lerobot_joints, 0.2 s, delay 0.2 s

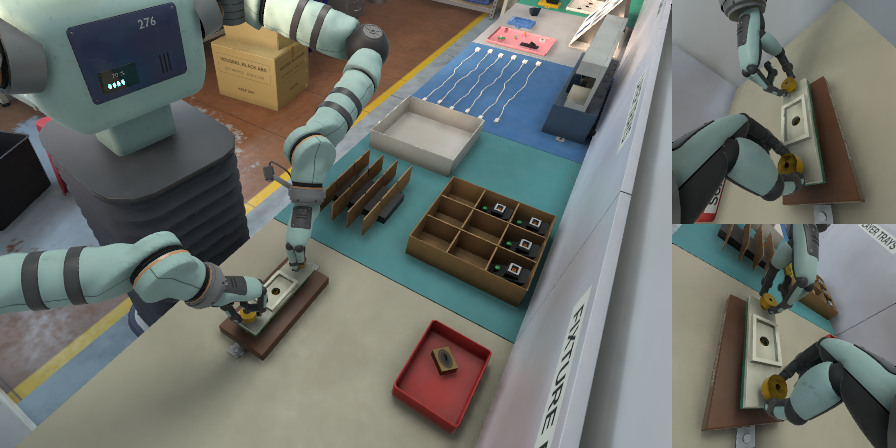R joints 55 53 -62 102 85 -54 10, 479 -114 68, -1 -1 -100, 48 88 -1, 10, tips 11 23 104, 13 56 105, 5 36 57. L joints 70 45 -82 105 64 -51 48, 455 26 68, 0 1 -100, -60 80 1, 10, tips 13 -24 104, 13 -57 105, 5 -36 56. Torso joints 276. Base. Camera 817 -309 657, -45 55 -71, 75 66 3
{"right_j1.pos": 54.8, "right_j2.pos": 52.8, "right_j3.pos": -62.2, "right_j4.pos": 101.6, "right_j5.pos": 85.4, "right_j6.pos": -54.5, "right_j7.pos": 9.6, "right_grip.pos": 13, "right_thumb_x.pos": 10.8, "right_thumb_y.pos": 23.1, "right_thumb_z.pos": 104.0, "right_index_x.pos": 13.2, "right_index_y.pos": 56.0, "right_index_z.pos": 105.1, "right_middle_x.pos": 5.4, "right_middle_y.pos": 36.1, "right_middle_z.pos": 56.8, "left_j1.pos": 70.3, "left_j2.pos": 44.6, "left_j3.pos": -81.8, "left_j4.pos": 105.4, "left_j5.pos": 64.3, "left_j6.pos": -50.5, "left_j7.pos": 48.1, "left_grip.pos": 13, "left_thumb_x.pos": 12.6, "left_thumb_y.pos": -23.6, "left_thumb_z.pos": 103.8, "left_index_x.pos": 12.6, "left_index_y.pos": -56.6, "left_index_z.pos": 105.1, "left_middle_x.pos": 5.1, "left_middle_y.pos": -36.3, "left_middle_z.pos": 56.4, "t1.pos": 276.2, "forward.pos": 0.0, "left.pos": 0.0, "turn_left.pos": 0.0}

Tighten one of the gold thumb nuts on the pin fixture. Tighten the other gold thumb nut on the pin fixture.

{"right_j1.pos": 49.2, "right_j2.pos": 47.2, "right_j3.pos": -58.7, "right_j4.pos": 112.5, "right_j5.pos": 54.1, "right_j6.pos": -80.6, "right_j7.pos": 79.3, "right_grip.pos": 0, "right_thumb_x.pos": 14.1, "right_thumb_y.pos": 35.1, "right_thumb_z.pos": 101.0, "right_index_x.pos": 14.1, "right_index_y.pos": 44.1, "right_index_z.pos": 102.2, "right_middle_x.pos": 5.3, "right_middle_y.pos": 36.1, "right_middle_z.pos": 54.6, "left_j1.pos": 73.1, "left_j2.pos": 41.7, "left_j3.pos": -81.1, "left_j4.pos": 88.9, "left_j5.pos": 117.1, "left_j6.pos": -51.0, "left_j7.pos": -31.4, "left_grip.pos": 0, "left_thumb_x.pos": 13.9, "left_thumb_y.pos": -34.4, "left_thumb_z.pos": 100.9, "left_index_x.pos": 14.7, "left_index_y.pos": -44.4, "left_index_z.pos": 102.0, "left_middle_x.pos": 5.1, "left_middle_y.pos": -36.3, "left_middle_z.pos": 53.5, "t1.pos": 275.4, "forward.pos": -0.2, "left.pos": 0.0, "turn_left.pos": 0.0}
